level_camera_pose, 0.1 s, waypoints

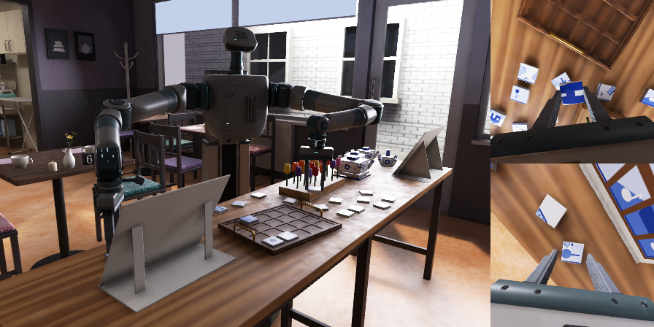R -389 498 1054, 0 100 0, 10 0 -99, 68. L 290 445 1493, 0 100 0, -97 0 22, 51. Base. Camera 1276, 0 23 97, 100 -1 0
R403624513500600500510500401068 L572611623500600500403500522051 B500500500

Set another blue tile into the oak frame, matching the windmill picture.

R403624514501600500511500401068 L563612612500600500408500539042 B500501500
